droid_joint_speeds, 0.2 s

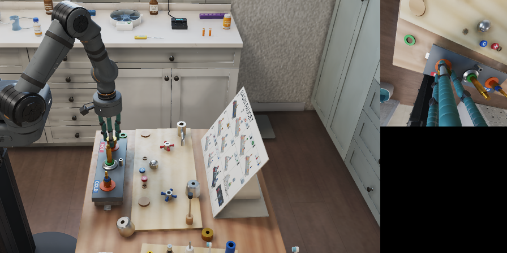R joints 56 -100 39 125 -5 19 -24, 368 83 89, 0 0 -100, 90 -43 0, 35. Torso joints 868. Base. Camera 532 -1168 1093, 9 79 -60, 100 -8 4

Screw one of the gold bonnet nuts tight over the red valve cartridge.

[0.23, -0.21, 0.07, -0.18, -0.05, 0.14, 1.92, 0.80, 0.002, 0.000, 0.000, 0.00]
